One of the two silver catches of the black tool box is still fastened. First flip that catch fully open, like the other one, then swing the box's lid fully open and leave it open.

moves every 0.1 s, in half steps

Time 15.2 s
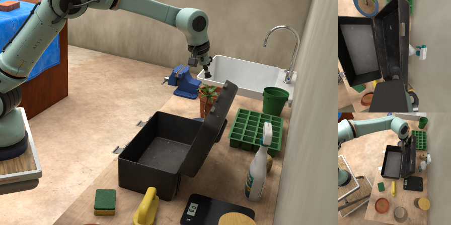C527 R544613552543590509590458487040e435555525

R414470492498504474500
R426476496499502480500
R445484496499500487500
R468492498499500494500
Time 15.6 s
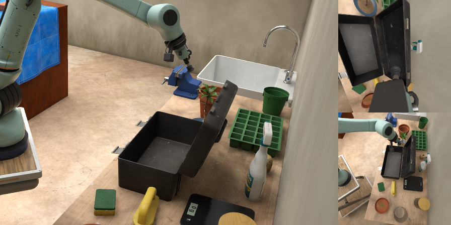C527 R530609550555583507583447486040e414544527

hold
hold
hold
hold
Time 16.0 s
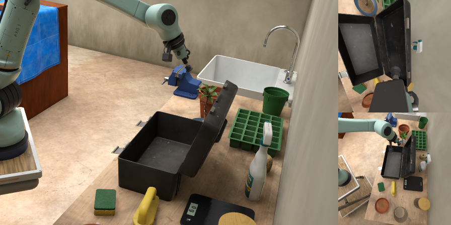C527 R529609550555583507583447486040e413543527

hold
hold
hold
hold
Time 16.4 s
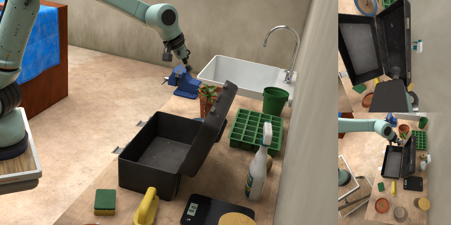C527 R529609551555583507583447486040e413543527

hold
hold
hold
hold
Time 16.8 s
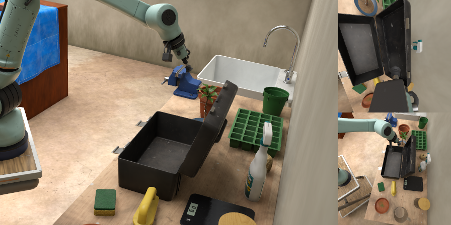C527 R529609551555583507583447486040e413543527

done
